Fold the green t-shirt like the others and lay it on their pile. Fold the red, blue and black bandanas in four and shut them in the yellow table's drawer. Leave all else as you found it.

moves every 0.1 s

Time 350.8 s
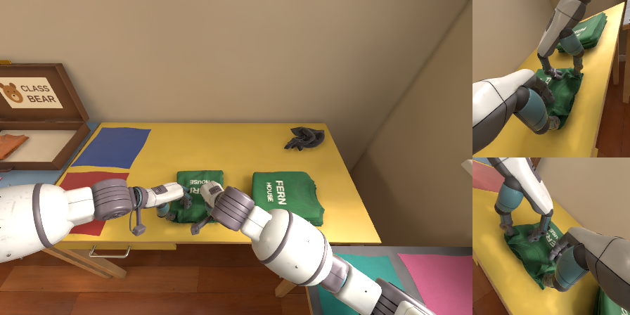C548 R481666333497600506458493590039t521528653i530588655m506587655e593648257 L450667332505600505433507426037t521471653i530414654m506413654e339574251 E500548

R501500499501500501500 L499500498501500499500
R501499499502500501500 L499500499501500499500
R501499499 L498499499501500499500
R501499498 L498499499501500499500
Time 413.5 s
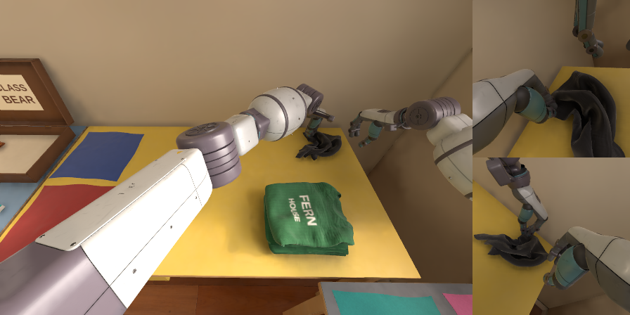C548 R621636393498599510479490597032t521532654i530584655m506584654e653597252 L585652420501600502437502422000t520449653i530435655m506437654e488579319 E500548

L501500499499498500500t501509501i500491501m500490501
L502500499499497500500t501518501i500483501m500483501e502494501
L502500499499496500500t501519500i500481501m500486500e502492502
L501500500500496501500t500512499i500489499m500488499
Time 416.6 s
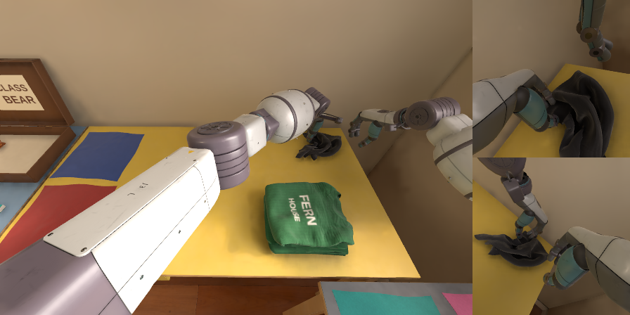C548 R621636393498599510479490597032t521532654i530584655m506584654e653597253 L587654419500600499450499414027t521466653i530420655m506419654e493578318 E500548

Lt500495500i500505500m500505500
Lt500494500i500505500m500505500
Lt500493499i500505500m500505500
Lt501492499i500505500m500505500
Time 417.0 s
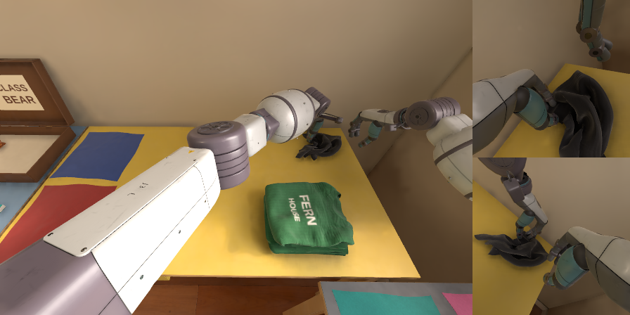C548 R621636393498599510479490597032t521532654i530584655m506584654e653597253 L587654419500600499450499414018t521464654i530426655m506425655e493578318 E500548

Lt501492499i500506500m500505500
Li500506500m500505500
Lt500495500i500506500m500505500
Lt500496500i500506500m500505500
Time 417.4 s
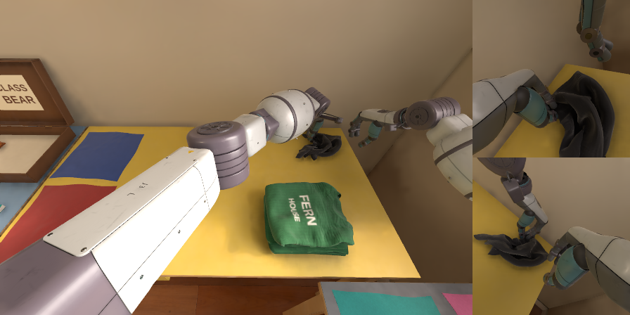C548 R621636393498599510479490597032t521532654i530584655m506584654e653597253 L587654419500600500450500414004t521456653i530432655m506432654e493578318 E500548

Lt500496500i500506499m500505500
Lt500495500i500506499m500505500
Lt500495500m500505500
Lt500494500
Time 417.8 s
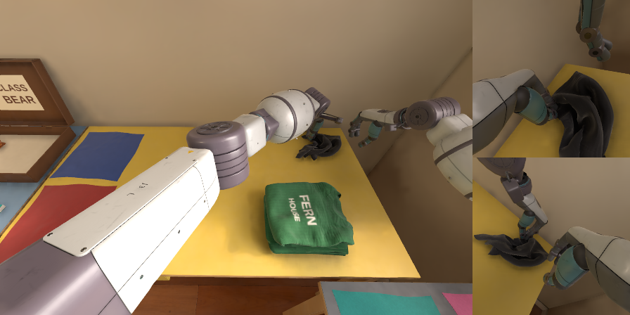C548 R621636393498599510479490597032t521532654i530584655m506584654e653597253 L587654419500600500450500414000t521453654i530438655m506438655e493578318 E500548

Lt501493498i500505498m500502499
Lt502479493i499513495m501506497
Lt504468486i498520491m501510495
Lt505465484i498523489m501510494
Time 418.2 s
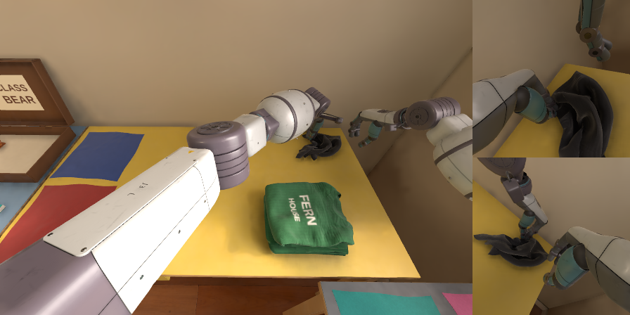C548 R621636393498599510479490597032t521532654i530584655m506584654e653597253 L587654419500600499450499414000t520450653i530440654m506443653e493578318 E500548

hold
hold
hold
L499507500m500508496
hold
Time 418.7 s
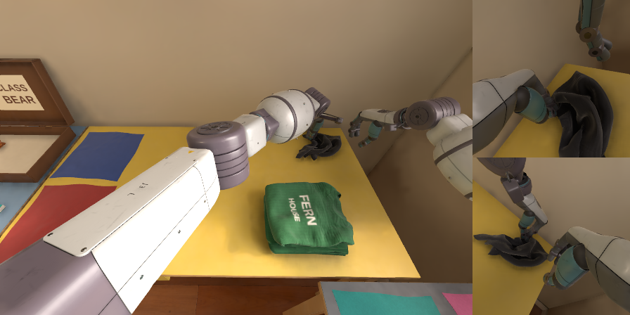C548 R621636393498599510479490597032t521532654i530584655m506584654e653597253 L587654418500600499450499414000t520450653i530440654m507443653e493578318 E500548

hold
L498507500
hold
hold
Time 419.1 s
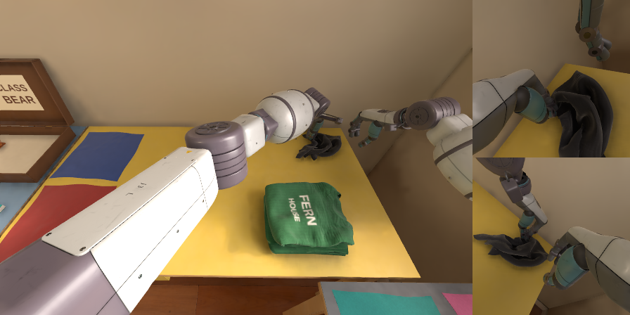C548 R621636393498599510479490597032t521532654i530584655m506584654e653597253 L587654418500600500450500414000t520449653i530440654m507443653e492578318 E500548

hold
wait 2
L498507499
hold
hold
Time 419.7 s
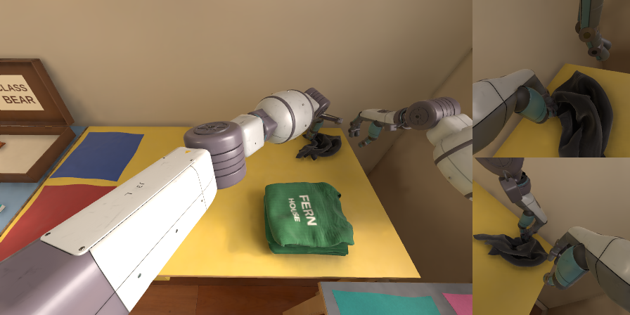C548 R621636393498599510479490597032t521532654i530584655m506584654e653597253 L587654418500600500450500414000t521449653i530439654m507442653e491578318 E500548

L498503499
L498499499
L498495499
L499491498
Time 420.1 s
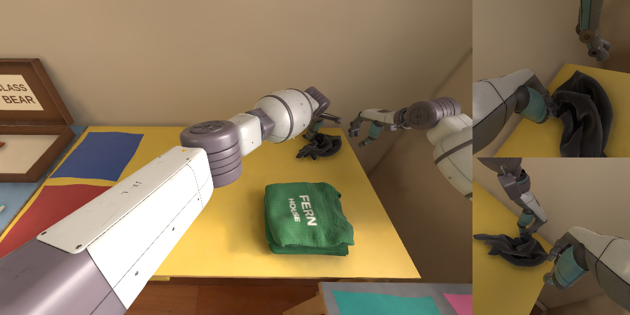C548 R621636393498599510479490597032t521532654i530584655m506584654e653597252 L586653417500600500450500413000t520449653i530440654m508443653e489578318 E500548

L499490498
L499490498
L499490499
L500490499
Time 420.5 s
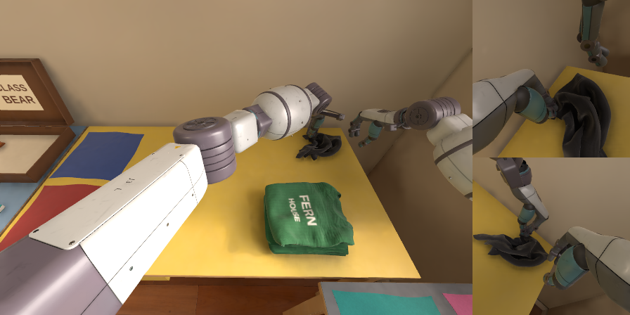C548 R621636393498599510479490597032t521532654i530584655m506584654e653597252 L586649417500600500450500413000t520449653i530440654m508443653e486577320 E500548

L499493499
L499495499500500500500t501500500i500496500m498493501
Le496496502
Lt501493498i499502498m499496500
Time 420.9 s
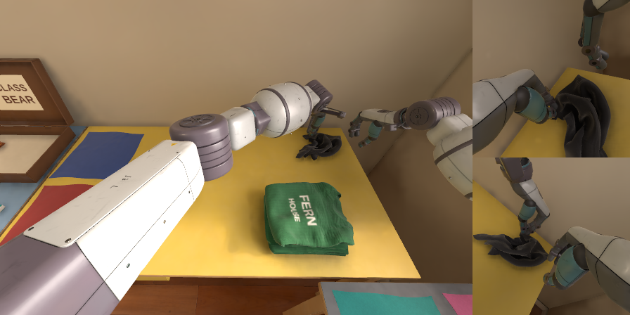C548 R621636393498599510479490597032t521532654i530584655m506584654e653597252 L585647417500600500450500413000t520449653i530435655m506437654e484576321 E500548

Lt504476490i499516493m500505497
L501501499500500500500t504480492i499514494m501506497
Lt503489496i499508497m500503499
Lt501497499i499503499m500500501
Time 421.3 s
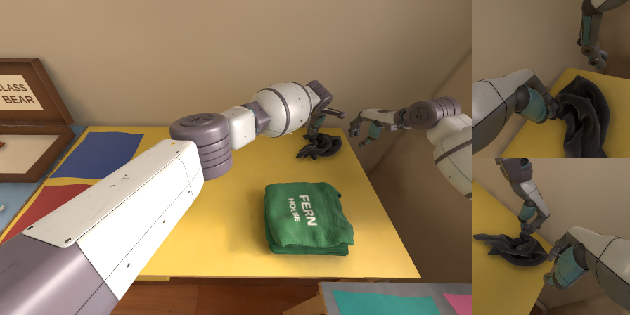C548 R621636393498599510479490597032t521532654i530584655m506584654e653597252 L586647416500600500450500413000t520447652i530436654m506438653e484576321 E500548

L500500501501502500500t501500499i500499500m500497501
L501500502502506501500t501512501i501488502m500486502
L502500502503510502500t501523500i501477501m500479502
L503500502503511502500t501527500i500477500m500478500
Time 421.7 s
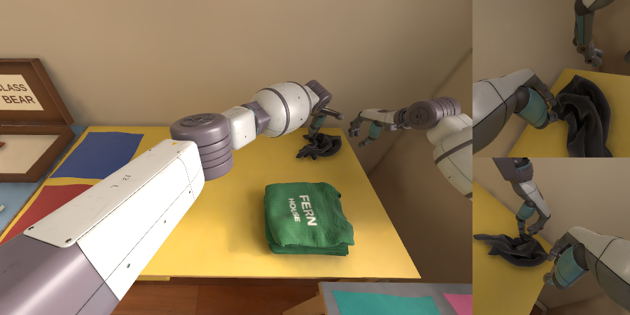C548 R621636393498599510479490597032t521532654i530584655m506584654e653597252 L586647417498600503442502419023t521464653i531419656m506421656e485576321 E500548

L502500502503511502500t500519500i500482499m500485499
L502500502503510501500i499491499m500490499
L502500502504511501500
L502501502503511502500
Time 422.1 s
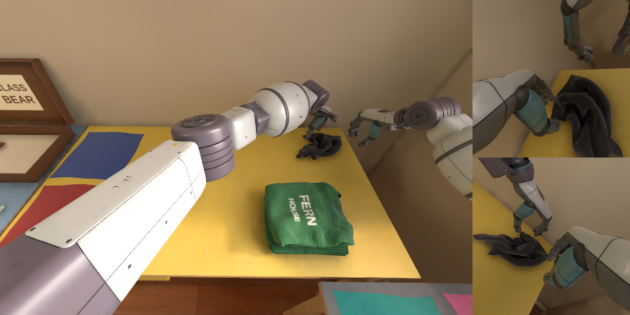C548 R621636393498599510479490597032t521532654i530584655m506584654e653597252 L587647418497600508430504429050t521477653i530407655m506408654e485576321 E500548

L502500502503511502500t501499500i500501500
L504500502503510501500
L503500502503510501500
L503500501503511502500
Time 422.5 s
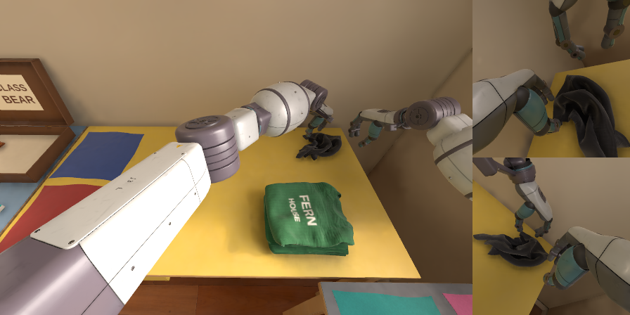C548 R621636393498599510479490597032t521532654i530584655m506584654e653597252 L588647419496599513420504440048t521476653i530408655m506407654e488576320 E500548

L502499502504511502500
L502500502504511502500
L502501502503511502500
L502500502503511502500e509493499
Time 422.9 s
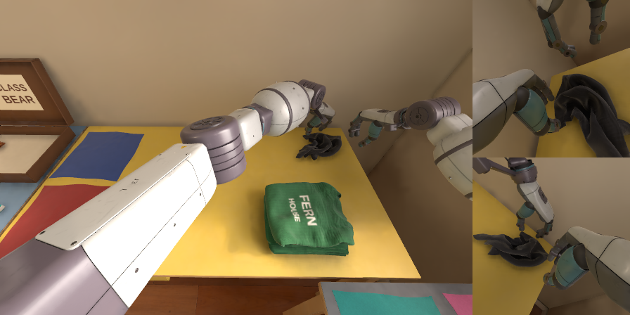C548 R621636393498599510479490597032t521532654i530584655m506584654e653597252 L589647420495598518412504453048t521476653i530408655m506407654e491576319 E500548

L502500501503509501500
L501499502502506501500
L500501501501504500500
L501500500500502500500
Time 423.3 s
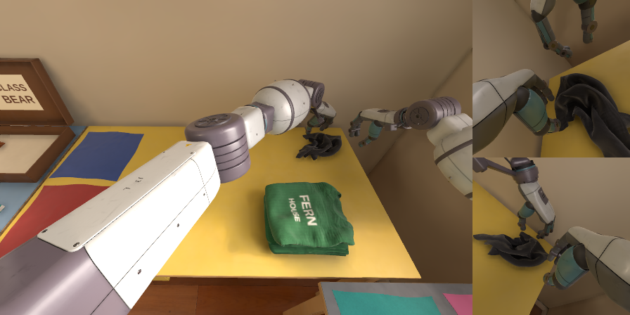C548 R621636393498599510479490597032t521532654i530584655m506584654e653597252 L589647421496598521408505461048t521476653i530408655m506407654e493574318 E500548

hold
hold
hold
L500505500
L500510500
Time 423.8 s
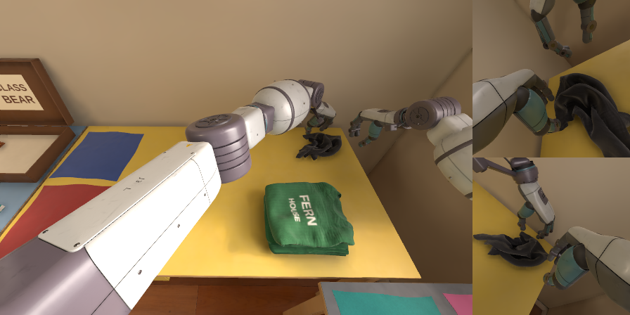C548 R621636393498599510479490597032t521532654i530584655m506584654e653597252 L589647421496598521408505461048t521476653i530408655m506407654e494574318 E500548

L500514500
L500513500
L500513501
L500512501
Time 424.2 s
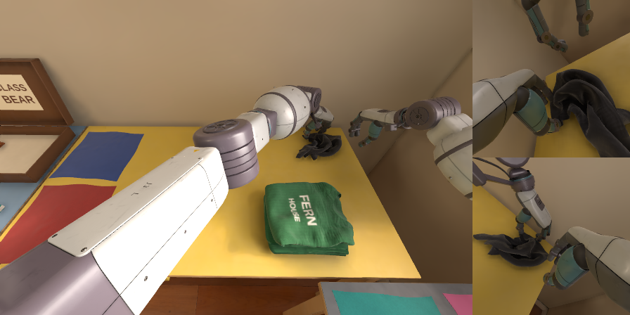C548 R621636393498599510479490597032t521532654i530584655m506584654e653597252 L589653421496598521408504461048t521476653i530408655m506407654e498576316 E500548

L501510500
L499509500
Lt501500501
hold
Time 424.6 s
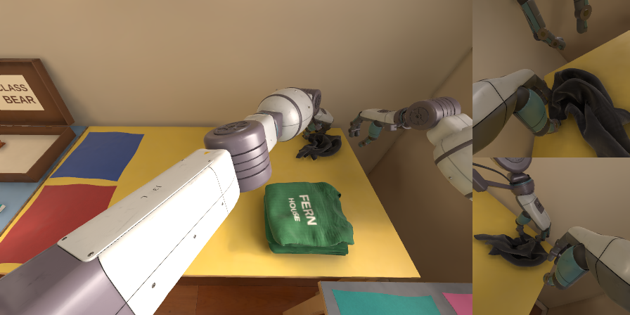C548 R621635393498599510479490597032t521532654i530584655m506584654e653597253 L590654421495598521408504461048t519476652i530408655m506407654e503575314 E500548

hold
L499509502t503500501
hold
Lt503501501
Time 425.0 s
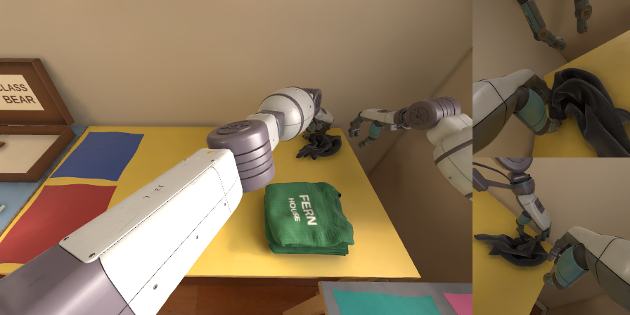C548 R621635393498599510479490597032t521532654i530584655m506584654e653597253 L590654421495598520408503461048t520476653i530408655m506407654e504574314 E500548

Lt504501501
Lt502497500i500504500m500503500
Lt502495500i500505500m500505500
Li500505500m500505500
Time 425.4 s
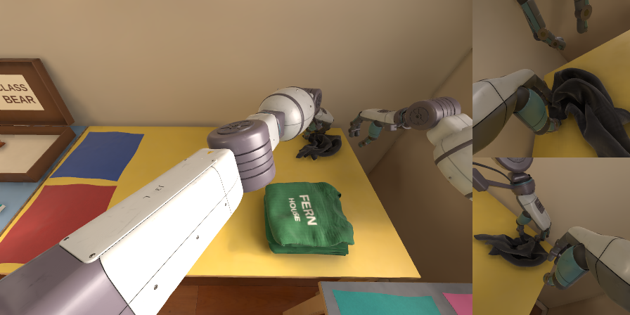C548 R621635393498599510479490597032t521532654i530584655m506584654e654597253 L590654421494598520408503461043t520475653i530412655m506411654e505574314 E500548

Li500505500m500505500
Lt501495500i500505500m500505500
Lt501494500i500505500m500505500
Li500505500m500505500
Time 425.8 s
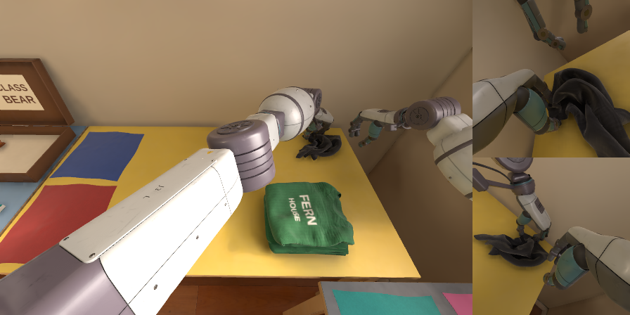C548 R621635393498599510479490597032t521532654i530584655m506584654e654597253 L590654421494598520408503461037t520475654i530417655m506417654e505574314 E500548

Lt502493500i500506500m500505500
L499509502t502492500i500506500m500505500
Li500506500m500505500
Lt501490499i500506500m500505500
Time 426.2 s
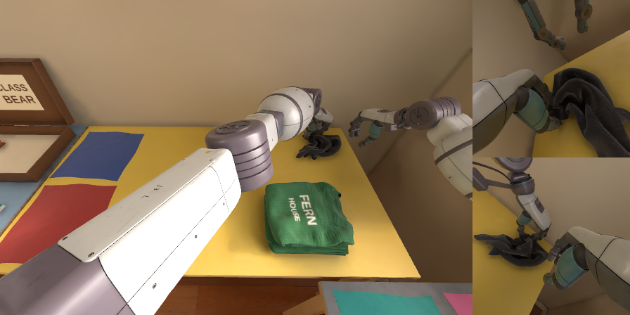C548 R621635393498599510479490597032t521532654i530584655m506584654e654597253 L589654421494598520408503461029t520473654i530424655m506424655e504574314 E500548

Lt501490499i500506500m500505500
Lt501491499i500507499m500505500
Lt501493500i500507500m500505500
Lt501494500i500507500m500505500
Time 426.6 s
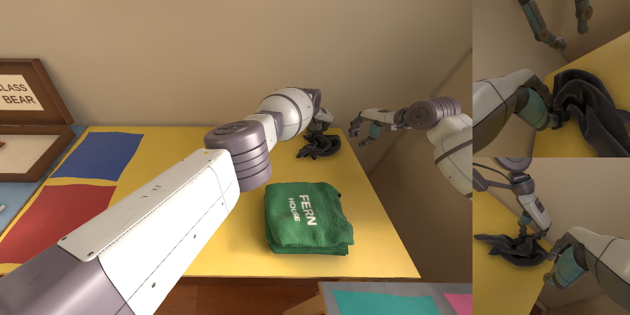C548 R621635393498599510479490597032t521532654i530584655m506584654e653597253 L590653421496598521408505461013t520463653i530429656m506430655e503575314 E500548

Lt501494500i500508499m500505500
Lt501494500i500509499m500505500
Lt501494500i500509498m500506500
Lt500494500m500506500
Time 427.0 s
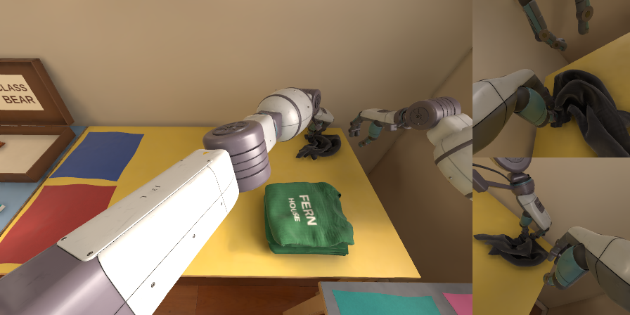C548 R621635393498599510479490597032t521532654i530584655m506584654e653597253 L590654421497598521408506461000t521457654i530435655m506437655e502575314 E500548

Lt500494500
Lt500494500i500503499
Lt502487496i500511496m500505497
Lt503475490i499519492m501509495
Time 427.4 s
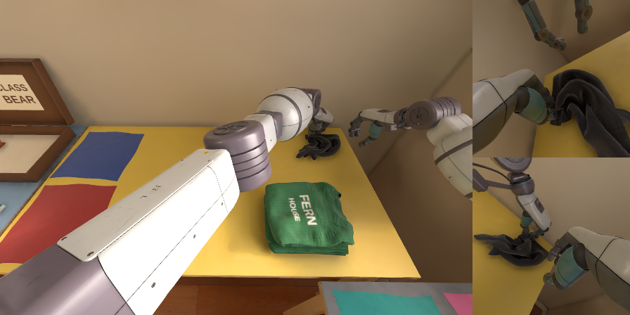C548 R621635393498599510479490597032t521532654i530584655m506584654e653597253 L590654421496598521408505461000t521453654i531436655m506441654e503575314 E500548

Lt505465484i498526488m501512493
Lm501508496
L497509498t505467485
Lm502505497
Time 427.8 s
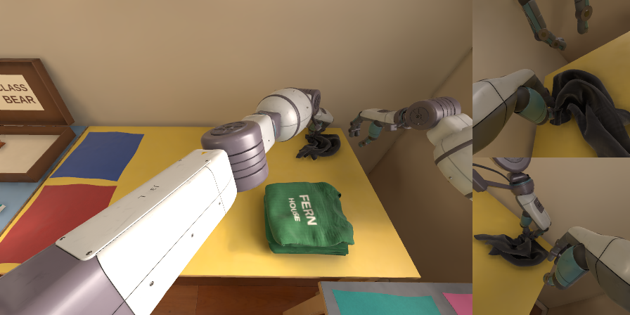C548 R621635393498599510479490597032t521532654i530584655m506584654e653597253 L590654421497598521408505461000t520451653i530436655m506445652e501575315 E500548

L497509500
hold
L497509500
hold
L496509500
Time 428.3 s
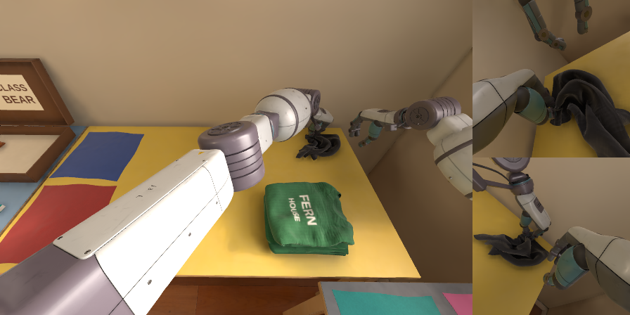C548 R621635393498599510479490597032t521532654i530584655m506584654e653597253 L590654421497598521408506461000t520451653i531436655m507444652e500576315 E500548

L496509499
hold
hold
L496509499
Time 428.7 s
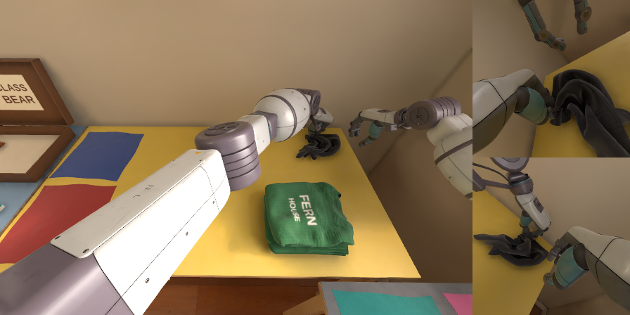C548 R621635393498599510479490597032t521532654i530584655m506584654e653597253 L590654421497598521408506461000t520451653i530436655m507444652e498577316 E500548

hold
L495509499
hold
hold
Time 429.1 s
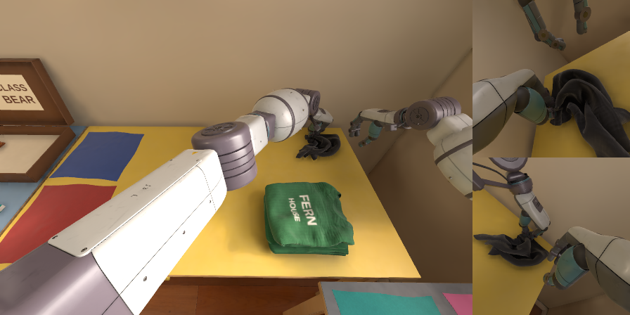C548 R621635393498599510479490597032t521532654i530584655m506584654e653597253 L589654421497598521408506461000t520451653i530436655m507444652e496577316 E500548

hold
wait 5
L495504499
L494500498
L495495499
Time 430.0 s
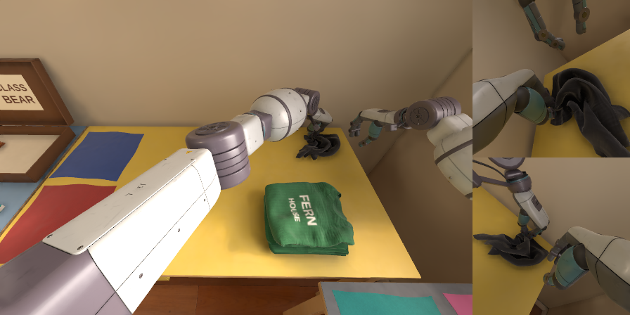C548 R621636393498599510479490597032t521532654i530584655m506584654e653597252 L588653420496598521408505461000t520451653i531436655m507444652e493578317 E500548

L497491498
L498488498t505470487i498524489m500506496
L498489497t504477491i498519492m499504498
L498489498t504483494i499515494m499502499
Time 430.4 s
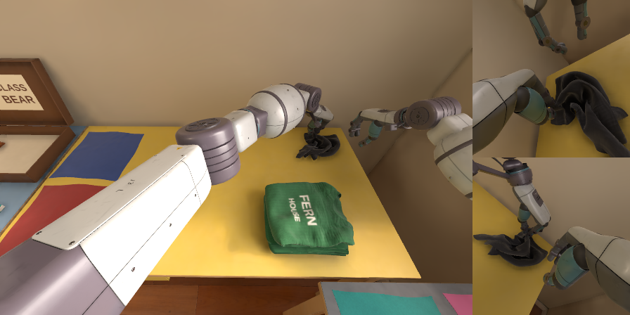C548 R621635393498599510479490597032t521532654i530584655m506584654e653597252 L587649419496598521408505461000t519451653i530436655m506444652e488577320 E500548

L497490499t504485495i499514495m499501500
L499491499
L500494499
L500497499
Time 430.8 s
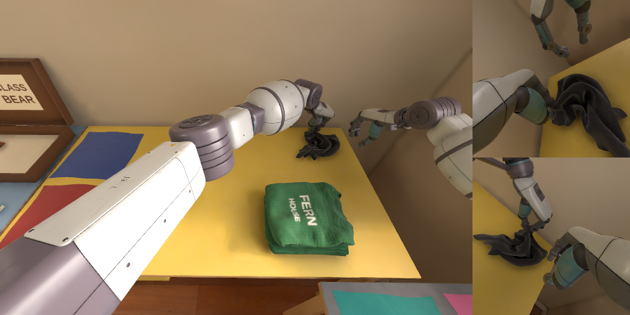C548 R621635393498599510479490597032t521532654i530584655m506584654e653597252 L587646419496598521408505461000t519452653i530436655m506443653e485576321 E500548

hold
hold
hold
hold
R495487494501499500500 L496484495500498497500e473489510
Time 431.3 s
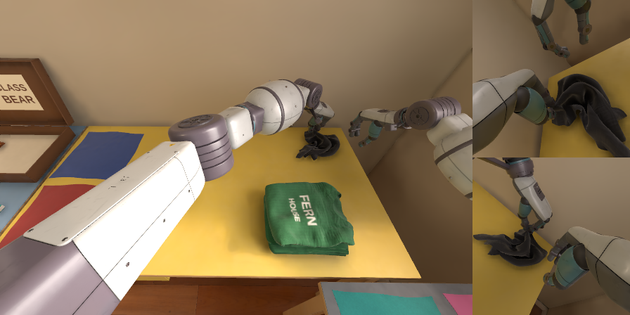C548 R621635393498599510479490597032t521532654i530584655m506584654e653597252 L587645418496598521408505461000t519452653i530436655m506443653e484576321 E500548

R491474489501498500500 L491468489500497493500e450484518
R487466486502498500500 L484458486501496491500t504483494i499515494m501502499e439483519
R485469485501497501500 L483460484500497490500t505480492i499517493m501503498
R486475486501497501500 L482461486500497490500t505476491i499519492m501504498
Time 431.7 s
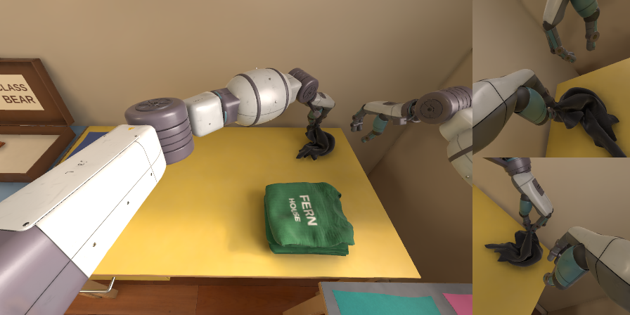C548 R616623388497599513476487596032t521532654i530584655m506584654e657593249 L582630413507597522411516456000t519452653i530436655m506443653e464571327 E500548

R488479487501497501500 L482462487500496491500t505473489i499522491m501505497
R488484487502497501500 L480463488500497491500t506470487i498524489m501506496
R487486487502497501500 L477463488500498491500t506467485i498525488m500507495e455493501
R486490487501497501500 L474464488501498492500m500507496
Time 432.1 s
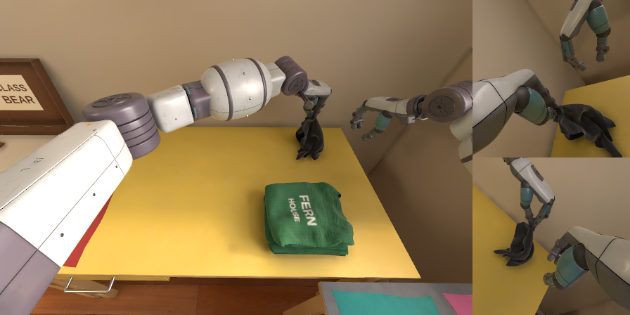C548 R611617382496599515472484595032t521532654i530584655m506584654e660590245 L574615408518596524416527453000t520452653i531437655m506444652e444569328 E500548

R486491488501496501500 L473466488501498492500
R486493488501496501500 L472469489501498492500e458508493
R487493489502497501500 L470470490501498492500
R486493489502497501500 L468471490501498493500
